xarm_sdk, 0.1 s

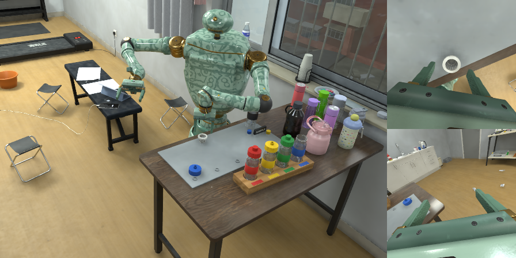R 558 -311 976, 92 25 -30, 26 -97 -1, 110. L 459 78 835, 1 0 -100, 28 -96 0, 76. Base. Camera 1961 555 1840, -79 -28 -54, -37 93 6
right.set_servo_cartesian([558.0, -310.8, 975.5, -178.2, -72.8, 13.3])
right.set_gripper_position(850)
left.set_servo_cartesian([458.6, 78.0, 834.8, -179.9, -0.4, 16.0])
left.set_gripper_position(590)
base.move(0.0, 0.0, 0.0)

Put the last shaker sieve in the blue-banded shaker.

right.set_servo_cartesian([558.1, -310.6, 975.6, -178.2, -72.8, 13.3])
left.set_servo_cartesian([457.8, 78.5, 810.3, -179.9, -0.5, 16.0])
base.move(-0.1, 0.2, 0.0)
